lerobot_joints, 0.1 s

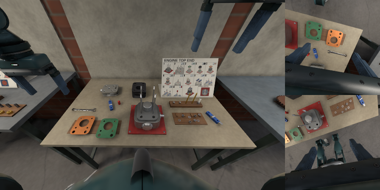R joints 156 37 -116 99 -42 100 -119, 356 -175 467, 7 -1 -100, -12 -99 0, 86. L joints 135 69 -112 111 112 -103 42, 376 332 317, 0 -1 -100, 0 100 -1, 110. Torso joints 351. Base. Head 0 41. Camera 113 0 527, 75 0 -66, 0 -100 0
{"right_j1.pos": 155.7, "right_j2.pos": 37.4, "right_j3.pos": -115.7, "right_j4.pos": 98.7, "right_j5.pos": -42.3, "right_j6.pos": 100.1, "right_j7.pos": -119.0, "right_grip.pos": 78, "left_j1.pos": 134.6, "left_j2.pos": 69.1, "left_j3.pos": -112.4, "left_j4.pos": 111.1, "left_j5.pos": 111.8, "left_j6.pos": -102.7, "left_j7.pos": 41.6, "left_grip.pos": 100, "t1.pos": 351.2, "forward.pos": 0.0, "left.pos": 0.0, "turn_left.pos": 0.0, "pan.pos": -0.1, "tilt.pos": 41.2}

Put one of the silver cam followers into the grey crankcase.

{"right_j1.pos": 151.1, "right_j2.pos": 38.3, "right_j3.pos": -117.8, "right_j4.pos": 100.9, "right_j5.pos": -49.8, "right_j6.pos": 94.2, "right_j7.pos": -114.1, "right_grip.pos": 69, "left_j1.pos": 134.7, "left_j2.pos": 69.0, "left_j3.pos": -112.3, "left_j4.pos": 111.0, "left_j5.pos": 111.9, "left_j6.pos": -102.8, "left_j7.pos": 41.6, "left_grip.pos": 100, "t1.pos": 350.1, "forward.pos": -0.1, "left.pos": -0.1, "turn_left.pos": 0.0, "pan.pos": -0.1, "tilt.pos": 41.2}
